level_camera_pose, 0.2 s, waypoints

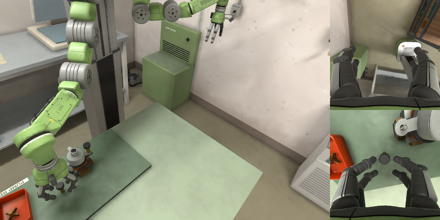R -307 682 345, 0 100 0, 85 0 53, 37, tips 19 -27 147, 18 27 147, -18 26 146, -18 -26 146. L 344 457 1258, 0 100 0, -52 0 -86, 126, tips 18 74 147, 18 -74 147, -18 -74 147, -18 74 147. Base. Camera 745, 5 65 75, 100 -8 0
R423670336500600500585500553037t500500500i500500500m500500500r500500500 L586614564500600500448500414126t500500500i500500500m500500500r500500500 B500500500

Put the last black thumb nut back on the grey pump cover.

R423671336500600500585500553037
